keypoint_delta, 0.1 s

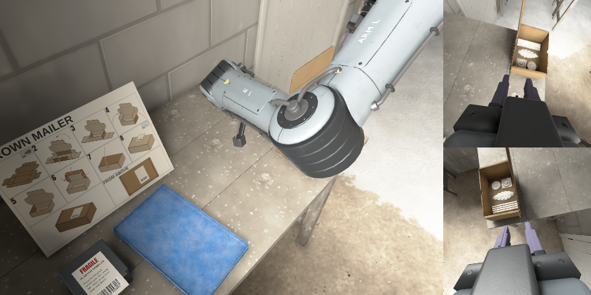R 443 621 998, -38 82 -42, -71 3 70, 34. L 150 627 683, 49 72 49, 74 -5 -67, 34. Base. Camera 1630, 2 74 67, 100 -3 0

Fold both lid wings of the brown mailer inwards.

R492501504500500500500500500 L487503519504498497507498500 B500500500
